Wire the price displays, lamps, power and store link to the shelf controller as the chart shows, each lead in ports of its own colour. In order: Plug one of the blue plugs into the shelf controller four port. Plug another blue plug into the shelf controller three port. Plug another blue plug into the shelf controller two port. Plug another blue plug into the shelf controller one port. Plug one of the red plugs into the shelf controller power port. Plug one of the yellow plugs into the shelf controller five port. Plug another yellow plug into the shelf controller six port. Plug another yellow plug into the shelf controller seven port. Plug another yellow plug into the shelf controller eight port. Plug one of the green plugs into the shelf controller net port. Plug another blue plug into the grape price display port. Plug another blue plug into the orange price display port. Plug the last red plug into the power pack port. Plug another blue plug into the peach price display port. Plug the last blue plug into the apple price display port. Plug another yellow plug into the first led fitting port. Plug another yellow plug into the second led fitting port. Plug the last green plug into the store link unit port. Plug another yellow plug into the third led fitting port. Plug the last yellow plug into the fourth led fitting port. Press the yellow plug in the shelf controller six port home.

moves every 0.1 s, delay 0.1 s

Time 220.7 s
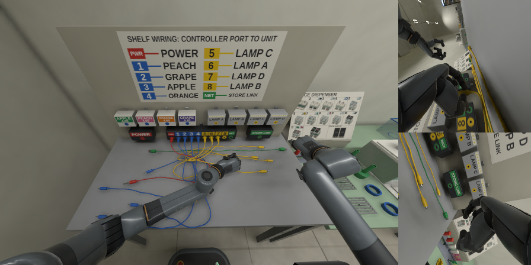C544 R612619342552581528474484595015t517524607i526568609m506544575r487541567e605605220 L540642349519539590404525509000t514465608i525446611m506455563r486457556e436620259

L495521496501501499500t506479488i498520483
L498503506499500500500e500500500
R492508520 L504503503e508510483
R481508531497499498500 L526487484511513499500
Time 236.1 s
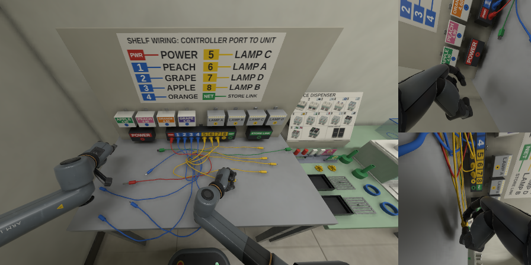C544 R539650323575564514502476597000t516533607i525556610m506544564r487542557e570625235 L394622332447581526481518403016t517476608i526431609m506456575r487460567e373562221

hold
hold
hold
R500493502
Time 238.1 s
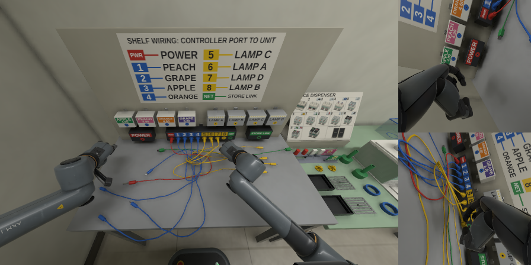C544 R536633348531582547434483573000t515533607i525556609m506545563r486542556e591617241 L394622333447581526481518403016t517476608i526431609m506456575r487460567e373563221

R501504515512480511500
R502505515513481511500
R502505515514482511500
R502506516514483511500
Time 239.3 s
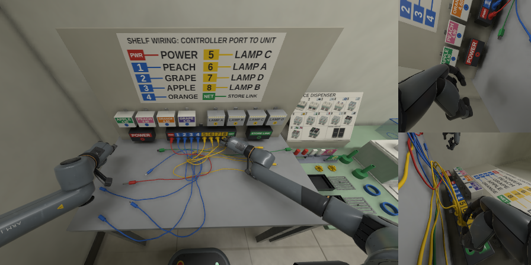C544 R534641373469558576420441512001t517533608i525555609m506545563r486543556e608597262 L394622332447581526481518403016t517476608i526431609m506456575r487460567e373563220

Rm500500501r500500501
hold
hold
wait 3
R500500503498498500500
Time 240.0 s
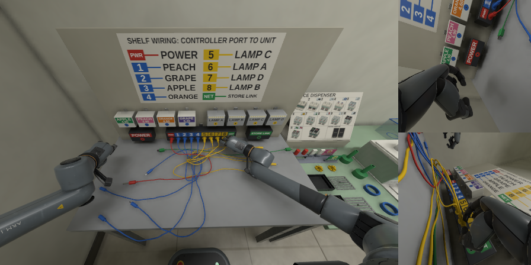C544 R534641375469558576420441512001t517533608i525555609m506546563r486543556e607597264 L394622332447581526481518403016t517476608i526431609m506456575r487460567e373563221

R500499506496497500500
R501499507t502510495i499489492
R500500505t502509496i499490493
R500500505
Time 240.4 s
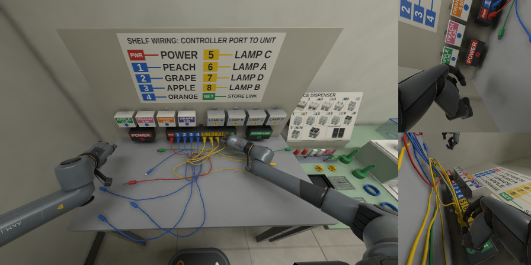C544 R534641377468560573419442512001t517533608i525555609m506546563r486543556e608594268 L394622332447581526481518403016t517476608i526431609m506456575r487460567e373563221

R500499505
R500499504
R500500505
Rt502512495i499488492
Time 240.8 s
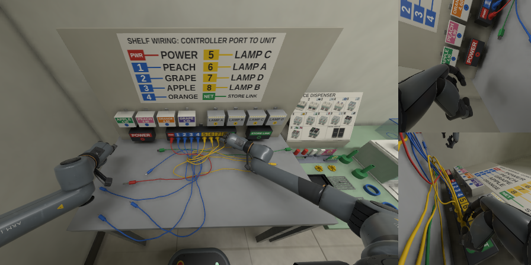C544 R534641379467560573419442512001t517532608i525555609m506546563r486543556e607594270 L394622333447581526481518403016t517476608i526431609m506456575r487460567e373563221

Rt503514494i499487491
Rt503516493i499485489
Rt504518492i499483488
Rt504520490i499482486
Rt504521489i499481485
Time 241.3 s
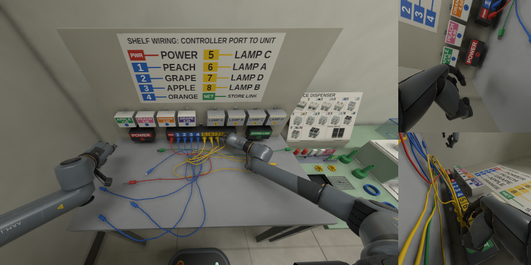C544 R534641379467560573420442512001t517532608i525555609m506546563r486543556e607594270 L394622333447581526481518404016t517476608i526431609m506456575r487460567e373563221

hold
hold
R501500503
R502500504501501500500
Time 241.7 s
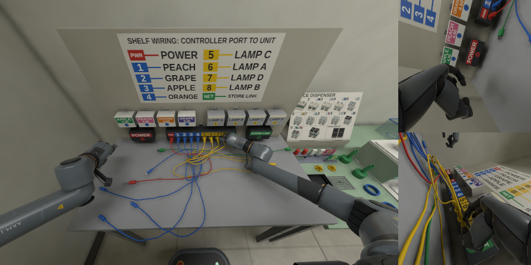C544 R534641379467560573420442512001t517532608i525555609m506546563r486543556e607594270 L394622333447581526481518404016t517476608i526431609m506456575r487460567e373563221

R502500506502501500500
R502500508
R502500510
R502500512
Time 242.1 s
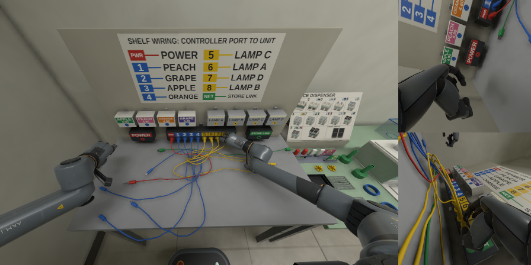C544 R534641380468559574420442512001t517532607i525555609m506546563r486543556e607595271 L394622333447581526481519404016t517476608i526431609m506456575r487460567e373563221

hold
hold
hold
hold
hold
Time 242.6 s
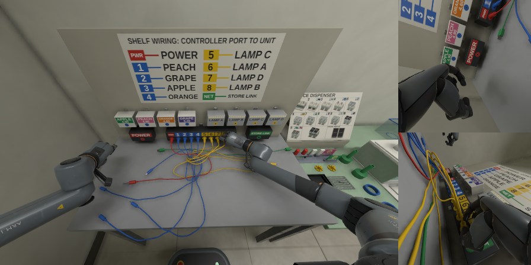C544 R534641382468559574420442512001t517532608i525555608m506546563r486543556e606594272 L394622333447581526481518404016t517476608i526431609m506456575r487460567e373563221

R501500503
R501500500
R500500498501500500500
R500500497
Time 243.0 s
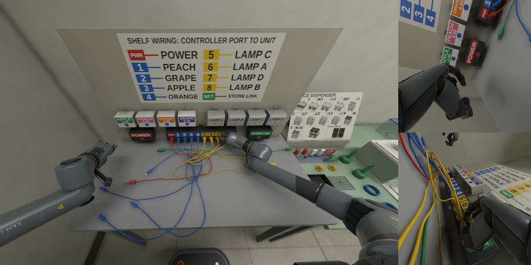C544 R534641381468559574420442512001t517532608i525555609m506546563r486543556e606595271 L394622332447581526481518403016t517476608i526431609m506456575r487460567e373563221

Rt503517492i499484489
hold
R500500498t504519490i499483487
Rt505521488i499481485
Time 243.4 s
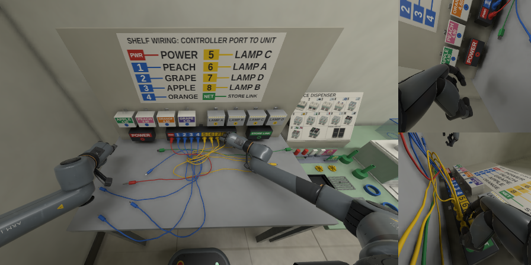C544 R534641381468559574420442511001t516533608i525555609m506546563r486543556e606595270 L394622332447581526481518403016t517476608i526431609m506456575r487460567e373563220

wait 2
R500500499t502511495i499489493
R500500500t500499500i500499500
Ri500501500
Rt500498500i500502500
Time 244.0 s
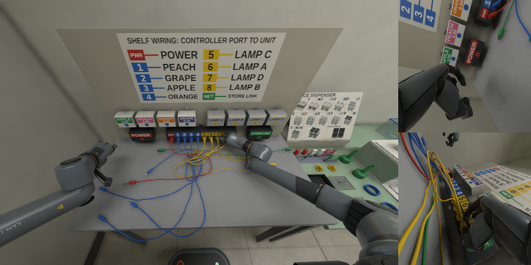C544 R534641381468559574420441511001t516533608i525555609m506546563r486543556e606595270 L394622332447581526481518403016t517476608i526431609m506456575r487460567e373563221

R501498497t500498500i500503500
R503494494t500497500i500503500
R505487489t501493500i501509500m500499504r500498504
R506481484t501492501i501510500m500500506r500499505
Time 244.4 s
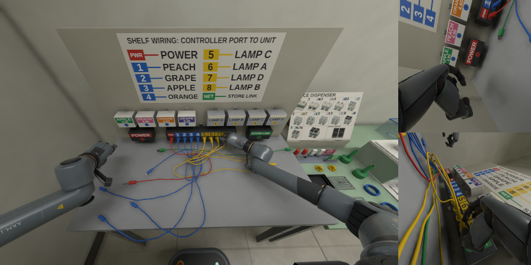C544 R535640379468559574420442512006t516530608i525559610m506546563r486543556e607594269 L394622332447581526481518403016t517476608i526431609m506456575r487460567e373562220

R507475476t501496500m500500506r500499505
R506471470m500500506r500499505
R504474471500500500500m500499505r500499504
R502482478m500499504r500499504
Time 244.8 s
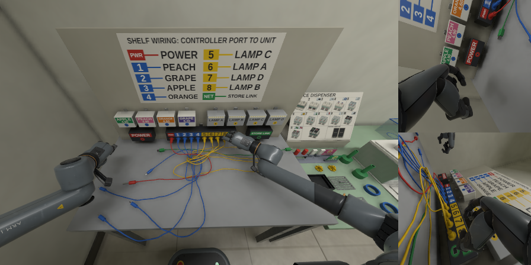C544 R538629370468559574420442512016t517524608i526568610m506545570r487541563e615590259 L394622332447581526481518403016t517476608i526431609m506456575r487460567e373563221

R500491488
hold
R500500501i500500499m500500501
hold
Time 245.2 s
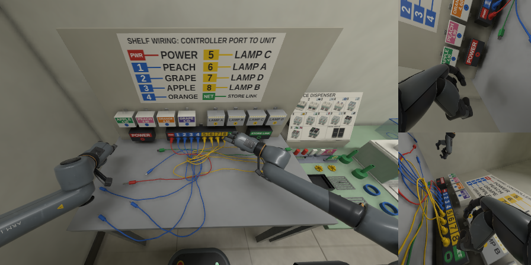C544 R538624363468559574420442512016t517524608i526568610m506544574r487540567e618588253 L394622333447581526481518403016t517476608i526431609m506456575r487460567e373563221

hold
hold
hold
Re497507497
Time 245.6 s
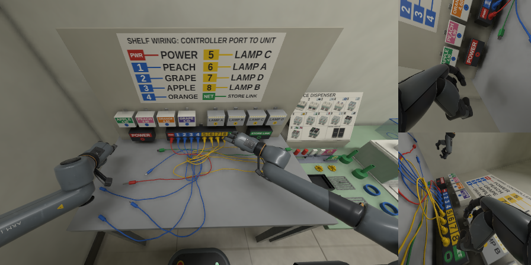C544 R538624364468559574420442512016t517524608i526568609m506544575r487540567e618588253 L394622333447581526481518403016t517476608i526431609m506456575r487460567e373563221

Re494513495
R501500500e493513495
Re492513495
Re491514495
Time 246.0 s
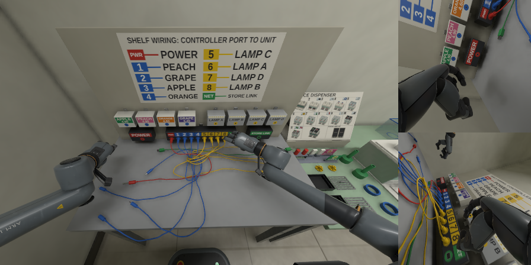C544 R538624364468559574420442512016t517524608i526568609m506544575r487540567e616592252 L394622332447581526481518403016t517476608i526431609m506456575r487460567e373562221

Re490515495
Re490515495
R500500500e489515495
Re487516494
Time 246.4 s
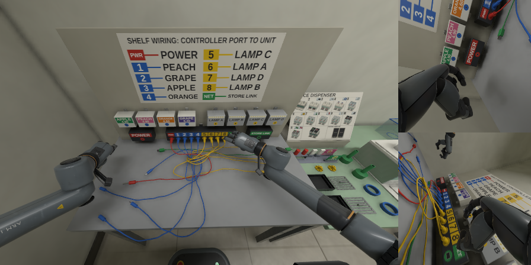C544 R538624364468559574420442512016t517524608i526568609m506544575r487540567e612598249 L394622332447581526481518403016t517476608i526431609m506456575r487460567e373562221

R500499500e484518494
Re482519494
Re479520494
Re476521494
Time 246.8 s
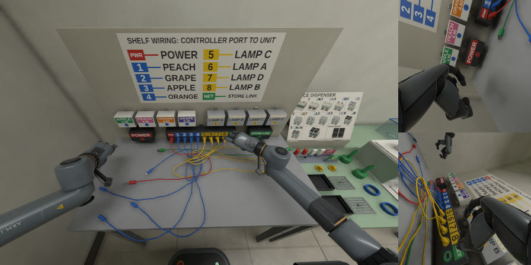C544 R538624364468559574420442512016t517524608i526568609m506544575r487540567e605606246 L394622332447581526481518403016t517476608i526431609m506456575r487460567e373562221

Re473521495
R501500501501500500500e469521496
Re468519497
Re480511498
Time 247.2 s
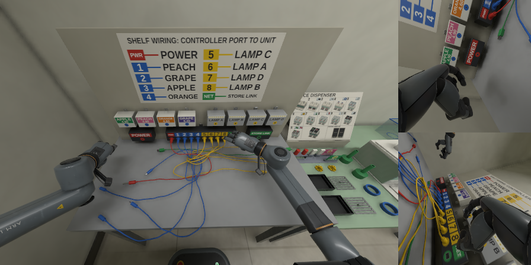C544 R538624364468558575420441512016t517524608i526568609m506544575r487540567e593615244 L394622332447581526481518403016t517476608i526431609m506456575r487460567e373562221

hold
hold
R509499496498504499500 L507501502500503502500t500502500i500498500
R521498493496509498500 L515504504500507506500t500508501i501493500
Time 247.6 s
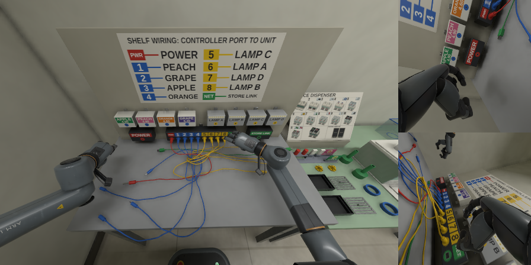C544 R538624364468558575420441511016t517524608i526568609m506544575r487540567e588618243 L394622332447581526481518403016t517476608i526431609m506456575r487460567e373562221

R536497488493515496500e522488476 L526507507500513511500t500512505i501488505
R548496484491521495500 L536510510501518514500t500514509i501487510
R553495483491524495500 L541512511502520515500i501491508
R553495483491524495500e535468474 L541512511501520516500
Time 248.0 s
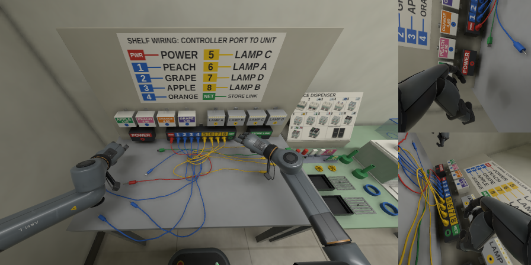C544 R551624360485566574421447531016t517524608i526568609m506544575r487540567e598612233 L402624336442574534465515407030t517485611i527421613m506456575r487460567e374568226

R552495483490523495500e517480477 L540512512501520516500
R553496484490524495500 L539513512501521516500
R555497485490525494500 L539513512501521516500
R556497485489525494500e489508491 L539513512501520515500
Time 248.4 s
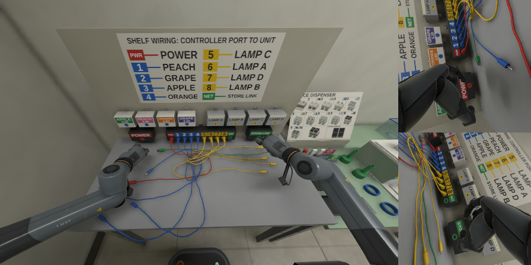C544 R579622352520576562437462568016t517524608i526568609m506544575r487540567e606604223 L423629343439556556433501426041t517493617i527415619m506456575r487460567e377579235

R556497484489525495500e493506497 L535513514501519514500
R554497485490523495500e495505502 L529514516501516512500
R541498489492518496500e498504505 L518516520500511507500
R525499493495512497500e499502506 L508517522500507503500
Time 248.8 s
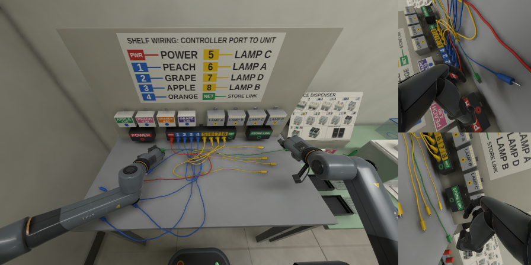C544 R605620344545581538464478590016t517524608i526568609m506544575r487540567e603606220 L439635350446542573417485447041t517493617i527415619m506456575r487460567e381587245

R512500497497507498500e499501504 L502515518500504501500
L500509512500502500500
L499504505
hold
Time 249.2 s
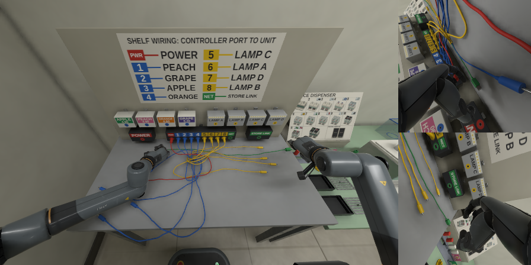C544 R612620342552581528474483595016t517524608i526568609m506544575r487540567e603607221 L441641358450540577414482453041t517493617i527415619m506456575r487460567e385591250

L500500500
hold
hold
hold
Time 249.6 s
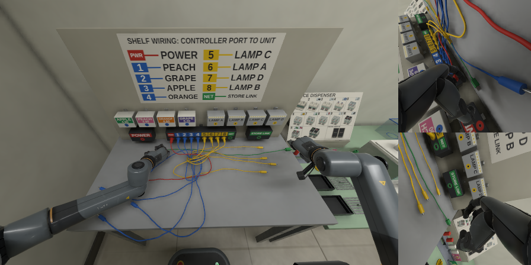C544 R612620342552581528474483595016t517524608i526568609m506544575r487540567e603607222 L441642358450540577414482453041t517493617i527415619m506456575r487460567e385591250

hold
L499501503
L498503507
L496506513
L495508517
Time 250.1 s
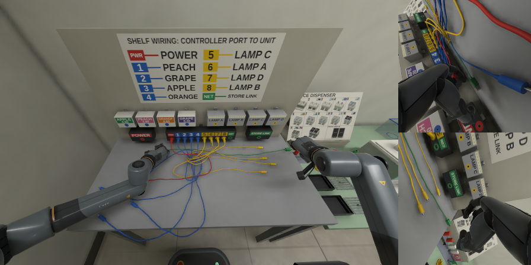C544 R612620342552581528474483595016t517524608i526568609m506544575r487540567e603607222 L440642360450540577414482453041t517493617i527415619m506456575r487460567e385591251

L495508518
L496508517
L498509513
L499511509
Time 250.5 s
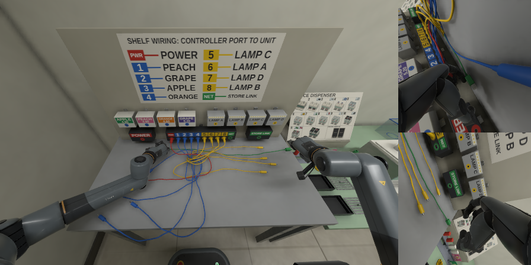C544 R612620342552581528474483595016t517524608i526568609m506544575r487540567e603607222 L438646368450540577414483453040t517493617i527416619m506456575r487460567e388594255

L499511502
L499511495i500498500
L500508488e496499494
L500501485
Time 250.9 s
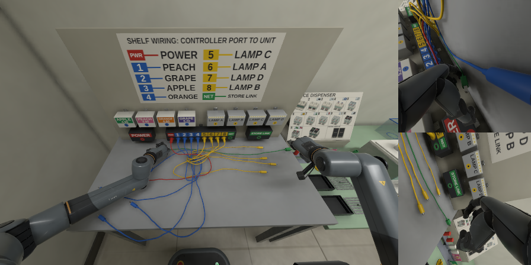C544 R612620342552581528474483595016t517524608i526568609m506544575r487540567e603607222 L438650368450540577414483453041t517493617i527415619m506456575r487460567e390596255

L500501483
L500501483
L501501484
L500500485
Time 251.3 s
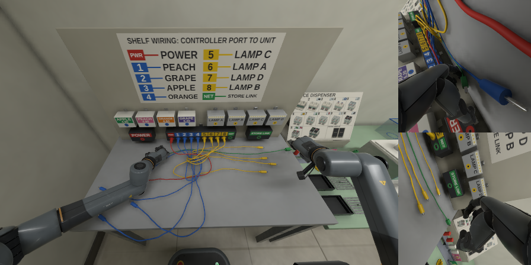C544 R612620342552581528474483595016t517524608i526568609m506544575r487540567e603607222 L438649362450540577413483453041t517493617i527414619m506456575r487460567e388595251

L499496487
L500491491
L501488496
L500489499
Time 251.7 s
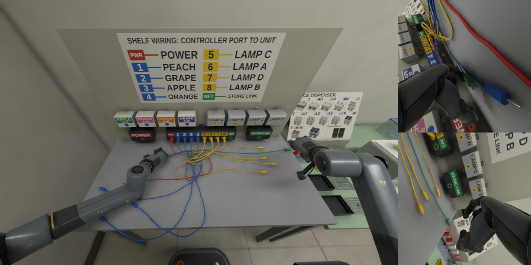C544 R612620342552581528474483595016t517524608i526568609m506544575r487540567e603607222 L439647357450540577413483453041t517493617i527414619m506456575r487460567e386593248

L500493500i500501500
hold
hold
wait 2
L500499500500497498500t500494493i500505493
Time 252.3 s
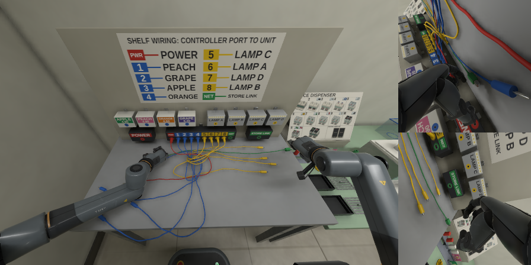C544 R612620342552581528474483595016t517524608i526568609m506544575r487540567e603607222 L439644357450540577414482453041t517493617i527415619m506456575r487460567e385591248

L501497500501493496500t500489490i499511490
L503495500501487492500t500489492i499511492
L503494500502481489500t500490496i499510497
L503493500502479488500t500497499i500503499e517520503
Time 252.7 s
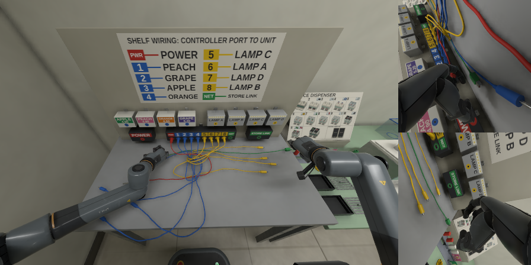C544 R612620342552581528474483595016t517524608i526568609m506544575r487540567e603607222 L439643357445543571418489443025t517483608i526426609m506456575r487460567e387595248

L504492500502479488500t501492498i500508497m500500498r500500498
L503492501502478488500t500499500i500501500m500500501r500501500
L503493500501478488500t500499500i500500501m500500501r500500501
L503492500501478488500t500498500i500504500m500501500r500499500
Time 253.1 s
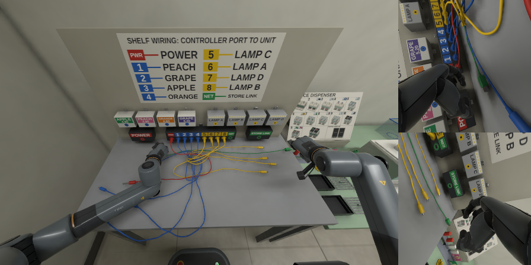C544 R612620342552581528474483595016t517524608i526568609m506544575r487540567e603607222 L440641356433553552441504420014t518475607i526433607m506456574r487460566e395604249

L503492501502479488500t500500501i500500501m500501500r500499500
L502492501502479488500m500500501
L501492500502478488500m500499500
L501493500502478488500
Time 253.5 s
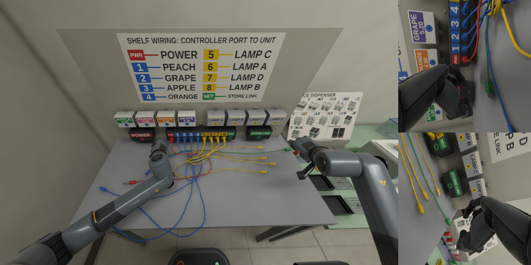C544 R612620342552581528474483595016t517524608i526568609m506544575r487540567e603607222 L440638356431564533468514406013t518475608i526434609m506457575r487459566e407612252

L502492501502479488500e525508513
L502491501502479488500
L501492501501478488500
L500493501501478488500
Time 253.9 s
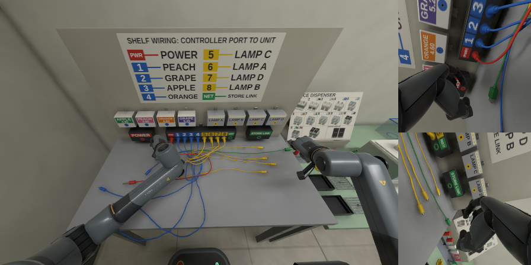C544 R612620342552581528474483595016t517524608i526568609m506544575r487540567e603607222 L441635355438577511508520402016t518476608i526432609m506456575r487459566e418616257

L500493500502480488500
L500494500502485491500
L500496500501491495500
L500498500500496498500
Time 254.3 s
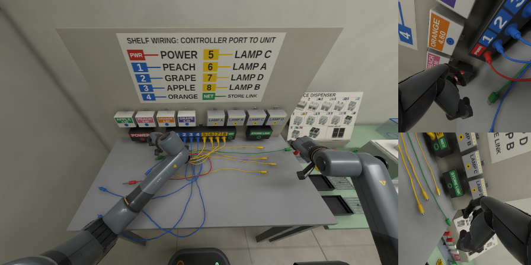C544 R612620342552581528474483595016t517524608i526568609m506544575r487540567e603607222 L442632355450587497537518409016t518476608i526432609m506456575r487459566e428618262

hold
hold
hold
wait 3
L500504500499501502500
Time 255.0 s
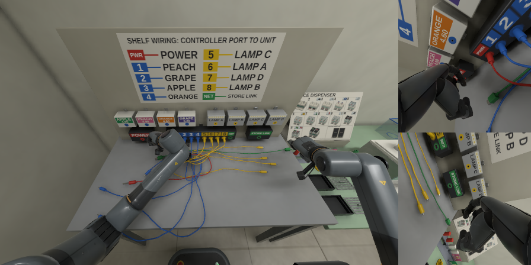C544 R612620342552581528474483595016t517524608i526568609m506544575r487540567e603607222 L442632355453588494543517411016t518476608i526432609m506456575r487459566e430618263

L500510499497503505500
L501518499496505510500
L502524500494508513500
L503526500493509514500
